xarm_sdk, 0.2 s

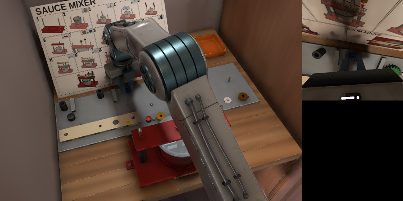R 680 28 902, 0 0 -100, 10 -99 0, 19. Camera 60 196 1599, 59 -24 -77, -42 -91 -4
arm.set_servo_cartesian([679.8, 28.5, 901.7, -180.0, 0.0, 6.0])
arm.set_gripper_position(144)

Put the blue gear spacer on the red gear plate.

arm.set_servo_cartesian([675.3, 26.7, 920.5, -180.0, 0.0, 6.0])
arm.set_gripper_position(74)
